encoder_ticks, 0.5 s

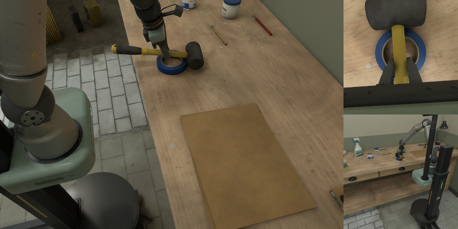R joints -14 17 23 122 -34 34 73, 440 222 934, 28 -4 -96, -17 -98 -1, 23. Torso joints 485. Base. Camera 286 -481 1494, 14 60 -78, 97 -25 -2
1891,2243,2315,3439,1663,2439,2875,23,485,0,0,2048

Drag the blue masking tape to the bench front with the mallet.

1864,2217,2317,3474,1659,2438,2918,12,485,0,0,2048
